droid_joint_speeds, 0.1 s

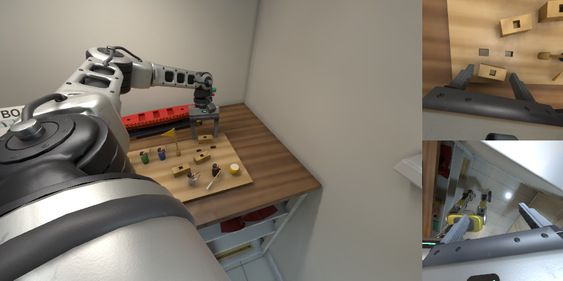R joints -9 134 49 115 -36 96 -145, 280 -210 404, 0 0 -100, 30 -95 0, 110. L joints 93 74 -114 73 -70 78 54, 393 485 52, -13 -22 -97, -86 50 0, 79. Torso joints 480. Base. Head 52 42. Camera 92 66 480, 46 59 -66, 78 -62 0

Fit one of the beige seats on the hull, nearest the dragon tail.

[0.00, 0.00, 0.00, 0.00, 0.00, 0.00, 0.00, 0.00, -0.03, -0.02, 0.00, -0.03, 0.01, -0.02, -0.02, 0.28, 0.000, 0.000, 0.000, 0.00, 0.00, 0.00]
